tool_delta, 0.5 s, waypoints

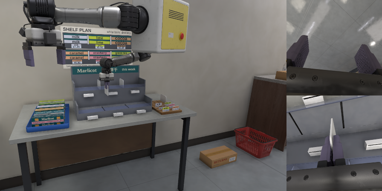R -257 309 1403, 1 100 0, -91 1 -42, 2. L -324 66 666, 0 100 0, 61 0 79, 94. Base. Camera 529, 1 25 97, 100 -3 0

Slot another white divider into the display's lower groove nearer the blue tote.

R499528584499499500498 L500500500500500500500 B500500500
